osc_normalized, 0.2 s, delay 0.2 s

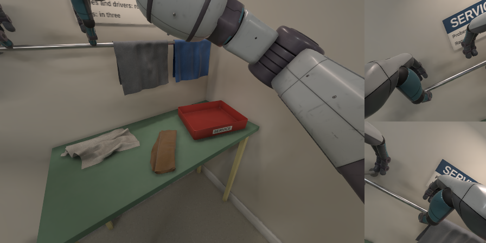R 858 109 437, 46 21 -86, 82 26 50, 46, tips 21 25 153, 30 91 155, 6 92 155. L 803 294 439, 52 0 -85, -82 -26 -51, 46, tips 21 -25 153, 30 -91 155, 6 -92 154. Base. Head -17 33. Camera 267 -26 435, 80 -25 -54, -29 -96 0

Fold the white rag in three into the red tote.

[-0.095, -0.030, 0.001, 0.000, 0.000, 0.000, 0.22, 0.000, 0.000, 0.000, 0.000, 0.000, 0.000, 0.000, 0.000, 0.000, -0.092, -0.031, -0.001, 0.000, 0.000, 0.000, 0.23, 0.000, 0.000, 0.000, 0.000, 0.000, 0.000, 0.000, 0.000, 0.000, 0.000, 0.000, 0.000, 0.000, 0.000]
